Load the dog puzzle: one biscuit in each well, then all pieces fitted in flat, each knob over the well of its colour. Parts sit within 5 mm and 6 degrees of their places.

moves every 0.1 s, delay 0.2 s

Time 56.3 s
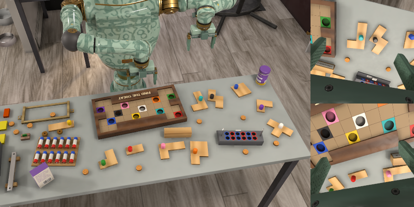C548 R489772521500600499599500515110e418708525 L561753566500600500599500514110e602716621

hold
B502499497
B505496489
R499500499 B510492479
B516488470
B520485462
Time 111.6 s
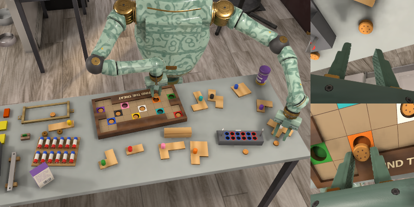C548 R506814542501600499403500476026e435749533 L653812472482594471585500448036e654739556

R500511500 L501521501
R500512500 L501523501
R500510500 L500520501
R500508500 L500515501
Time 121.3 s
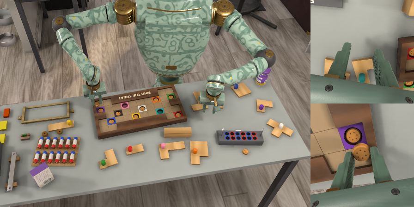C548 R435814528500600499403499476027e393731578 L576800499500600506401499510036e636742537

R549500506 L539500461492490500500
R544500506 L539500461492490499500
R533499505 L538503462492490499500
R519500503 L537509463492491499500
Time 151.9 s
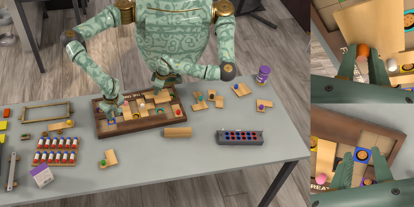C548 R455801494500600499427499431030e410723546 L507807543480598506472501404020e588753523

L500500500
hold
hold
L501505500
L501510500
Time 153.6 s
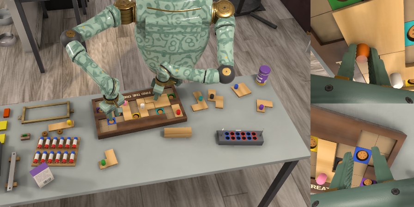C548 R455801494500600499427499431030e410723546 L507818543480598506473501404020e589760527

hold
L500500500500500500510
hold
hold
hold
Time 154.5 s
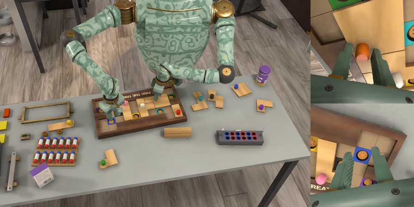C548 R455801494500600499427499431030e410723546 L507816543480598506472501404030e589759527

L513474491500498497507
L526484484499496495500
L537493480499496494500
L545498480499495492500e532489499
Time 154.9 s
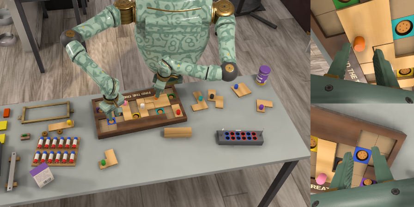C548 R455801494500600499427499431030e410723546 L513807538484599505475501403037e593750523

L549500484498494491500
L549501490498494491500
L549503497499493491500
L550505504499493490500
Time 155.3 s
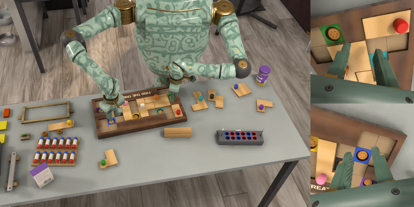C548 R455801494500600499427499431030e410723546 L533806531496600501484501401037e607745523

L549506511499494490500
L548507518499494490500
L545506523500494491500
L541506526500495491500e521499510
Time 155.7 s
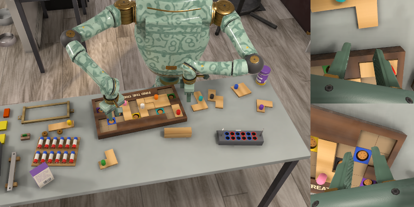C548 R455801494500600499427499431030e410723546 L555809535509600500494500400037e620741526

L532504522500496493500
L518502515500497496500
L508501508
hold
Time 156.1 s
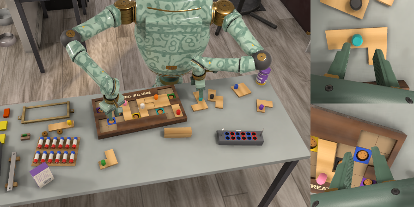C548 R455801494500600499427499431030e410723546 L568810544518598500500500400037e627740530

L501501501
L500500501500500499500
L500500501
L500500500
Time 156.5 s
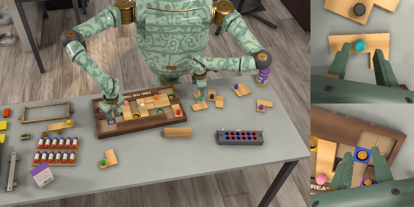C548 R455801494500600499427499431030e410723546 L569811545519598500500500400037e627740530

hold
L500501500
L500507501
L500515502501500500500
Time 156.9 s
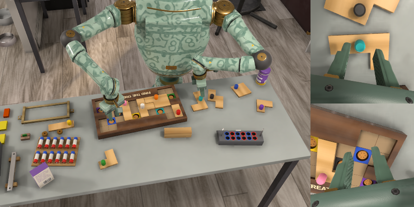C548 R455801494500600499427499431030e410723546 L569811544519598500500500400037e627740530

L499520502
L499522501
L500520501
L500515501
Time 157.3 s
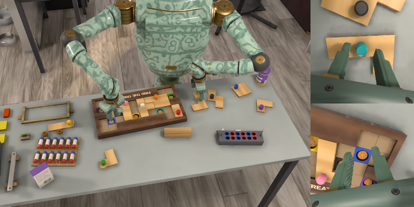C548 R455801494500600499427499431030e410723546 L569819545520598502500501400037e626746531

L500509500
L500504500
hold
hold
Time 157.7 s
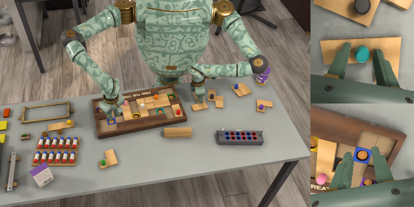C548 R455801494500600499427499431030e410723546 L569824545519598501500501400037e626750532

hold
L500500500500500500463
hold
hold
L500499501
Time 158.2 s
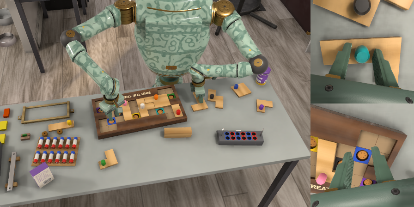C548 R455801494500600499427499431030e410723546 L569824545519598501500501400020e626750533

L500496501
L500491500
L495479498500496500500
L487465495500489500500
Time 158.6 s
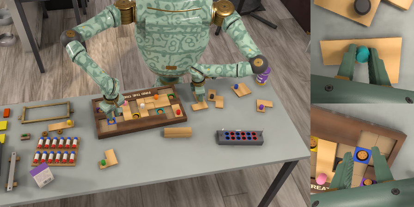C548 R455801494500600499427499431030e410723546 L569822545519598501500501400020e626748532

L476461491500481500500
L466467487500474500500
L459478484500468500500
L455489482500465500500e464492486
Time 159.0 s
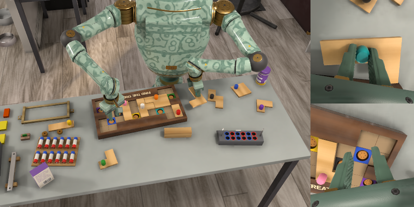C548 R455801494500600499427499431030e410723546 L559808541519598506527501404020e617737524

L454497482500464500500
L454500482500464501500
L453500481499464501500
L454500481499464500500
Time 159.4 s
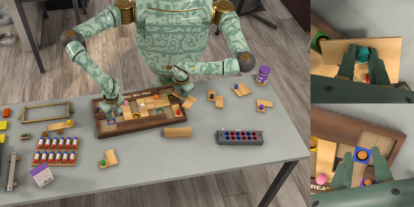C548 R455801494500600499427499431030e410723546 L539805533514598517573501432020e601734519

L455500481499464501500
L457502482499466501500
L465504485499472501500
L477506490499482501500
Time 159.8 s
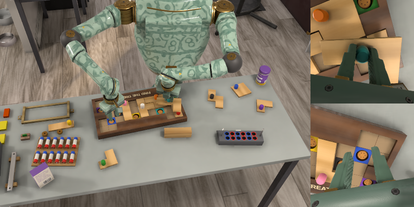C548 R455801494500600499427499431030e410723546 L519805525504598521598500479020e586733518

L489505494499491500500
L496504498499496500500
hold
hold
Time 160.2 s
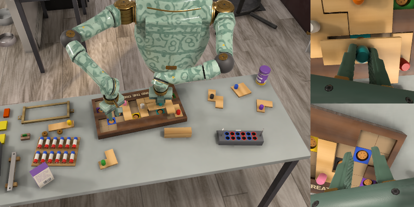C548 R455801494500600499427499431030e410723546 L512807522500598521600500498020e581734518

L501500500
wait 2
L501505501
L501510501
L501513500
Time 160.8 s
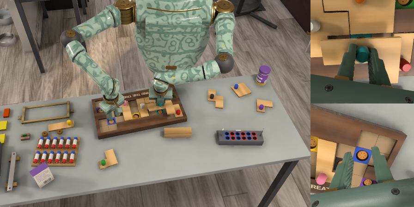C548 R455801494500600499427499431030e410723546 L512808522500598521600500498020e581735519

L501514500
L500512500
L500509501
L500506501
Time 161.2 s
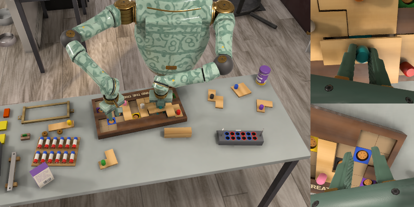C548 R455801494500600499427499431030e410723546 L513814522500598521600500498020e580739519

L500505500
L500505500e501507502
L500504501
L500503501
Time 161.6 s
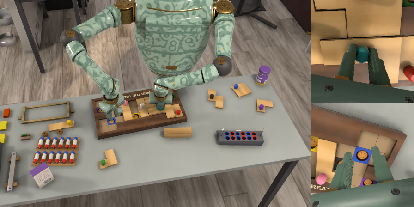C548 R455801494500600499427499431030e410723546 L512817522500598521600500498020e580742520

hold
hold
L501500500
hold
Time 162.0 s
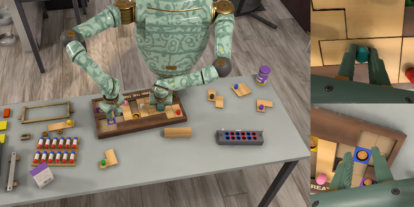C548 R455801494500600499427499431030e410723546 L512818523500598521600500498020e580742520

hold
L500500501500500500510
hold
hold
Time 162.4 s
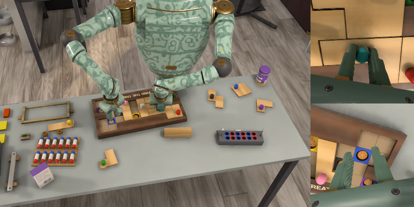C548 R455801494500600499427499431030e410723546 L513818522500598521600501498022e580742520

hold
L500499500
L500493500
L500484500
L500472500
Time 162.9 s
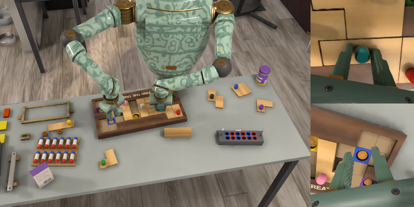C548 R455801494500600499427499431030e410723546 L512817522500598521600501498030e580742520

L501464500
L501472501
L500485501
L499494500
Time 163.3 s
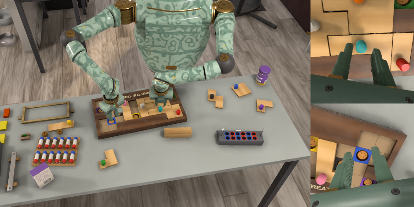C548 R455801494500600499427499431030e410723546 L513805522500598521600501498030e582733518

hold
hold
L501500501
hold
B501494500
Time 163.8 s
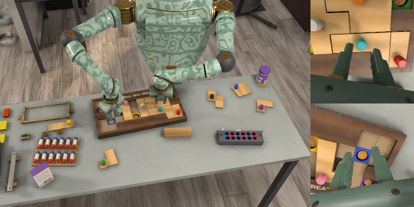C548 R455801494500600499427499431030e410723546 L512803522500598521600501498030e582732518

B503484500
B506474500
B508464499
B510456499
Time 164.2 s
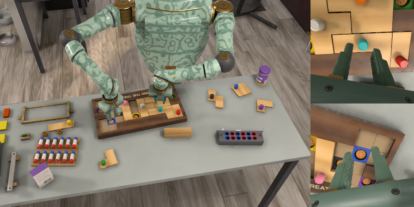C548 R451801493499600499427499431030e403723545 L509803522500598521600501498030e576732517

B511450500
B511447500
B511446500
B512446499
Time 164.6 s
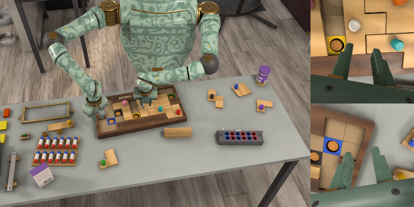C548 R430801489500600499427499432030e382723541 L488804518500598521600501497030e554732513

B511450499
B510456500
B508463500
B506473500
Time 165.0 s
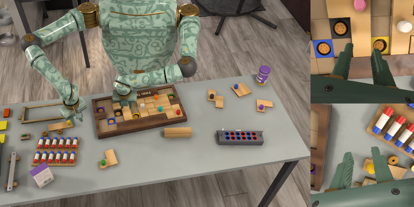C548 R406801485500600499427499432030e359723537 L464804513500598521600500497030e532732509

B503484500
B501494500
hold
hold
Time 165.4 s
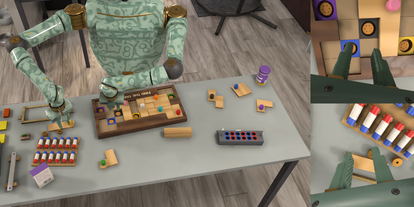C548 R396801483500600499427499432030e351723536 L454804511500598521600500497030e524732507

hold
hold
R499501504500500500507 L504500500500500500507
R500504510 L511499500
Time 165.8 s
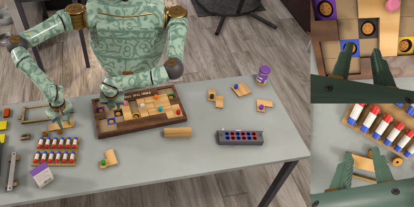C548 R396801484500600499427499432030e352723536 L454804512500598521600501497030e524732507

R499510521 L524499499499499500500
R497516532 L537500498498499499500
R496519537500499500500 L547500499498499500500
R496518535 L551499501498499500500
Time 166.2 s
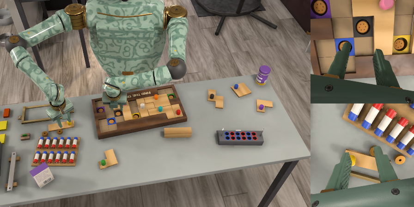C548 R396804490500600499427499432037e348725540 L462804511500598520600500498037e533731507

R498513526 L553500502498499499500
R499506513 L553500503498499499500
R499503505 L552500504498499500500e550499518
L552500506498499500500e551500523
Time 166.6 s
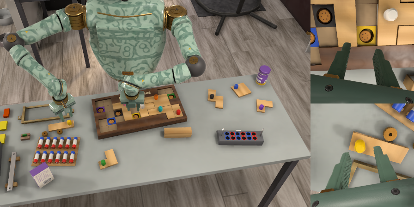C548 R395811503500600499428499431037e344728546 L484804511500599516600500500037e556729511

R500499501 L552500508498499499500e548498526
L552499510498498499500
L551500512
L550500512498499499500
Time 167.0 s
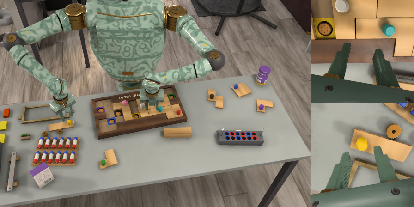C548 R394811503500600499428499431037e344728547 L507803514499599512600501502037e578728522

L549500514498499499500
L549500516498499499500
L549500518498499499500
L549501519498499499500
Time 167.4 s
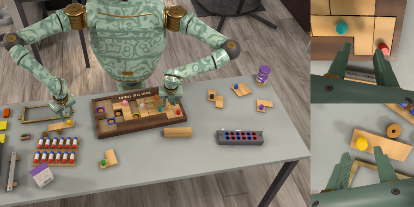C548 R394811503500600499428499431037e344728547 L528803520499600509600501504037e596727541

L548503520498498499500
L547505522
L547508524499499499500
L546510525498499499500
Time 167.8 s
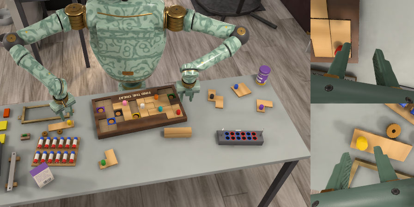C548 R394811503500600499428499431037e344728547 L550804528499600506600501506037e607726567

L545510526497499500500
L543510527498499500500
L540509526498499499500e495493549
L534506524498499499500e492496541
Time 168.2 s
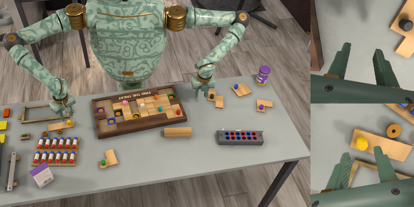C548 R394811503500600499428499431037e344728547 L569808539499600502600501507037e609722592

L523503517e493498527
L512502509
L505501503
hold
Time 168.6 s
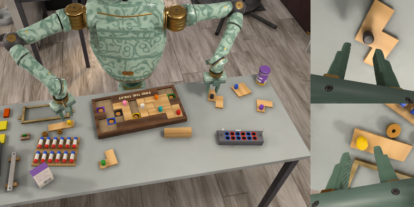C548 R394811504500600499428499431037e344728547 L582811547499600500600501508037e606721605

hold
hold
L500507501500499500500
L500515502
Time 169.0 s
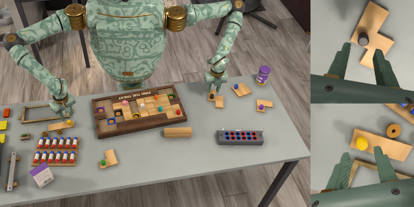C548 R394811504500600499428499431037e344728547 L583811548500600500600500508037e606720606

L501521502500499500500
L501522502500499500500
L500519501
L500515500
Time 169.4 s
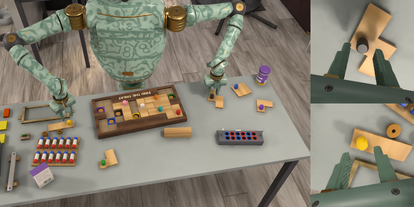C548 R394811503500600499428499431037e344728547 L583819548499600500599501510037e607722601

L500509500
L500504501
Le500498496
hold
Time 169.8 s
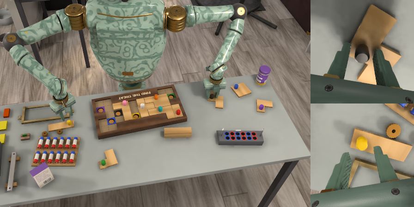C548 R394811503500600499428499431037e344728547 L583824548499600500599501510037e608723597

hold
hold
L500500500500500500463
hold
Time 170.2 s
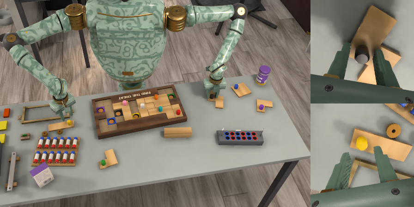C548 R394811503500600499428499431037e344728547 L583824548499600500599500510037e608722596

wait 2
L500499500
L499494500
L498486498500501500500
L493474492500505500500
